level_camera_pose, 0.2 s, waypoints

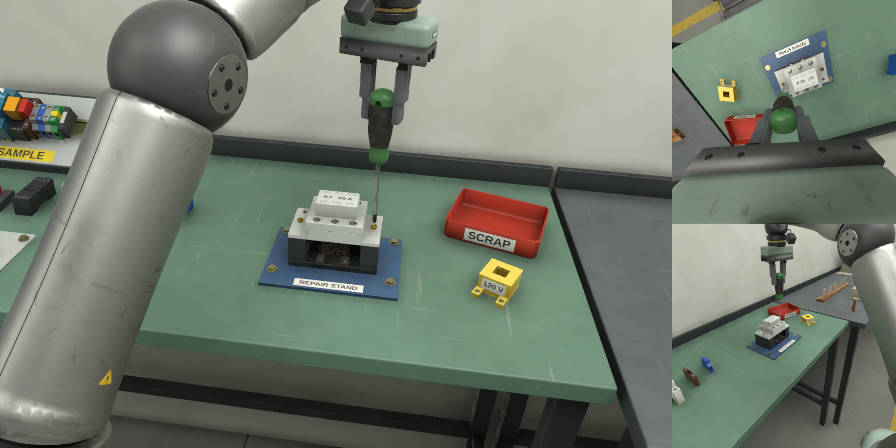R 72 290 734, 0 100 0, -92 0 40, 31. Camera 535, 2 54 84, 100 -4 0
R518573434500600500408500540031

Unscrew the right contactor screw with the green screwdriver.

R518573434500600500440500580022
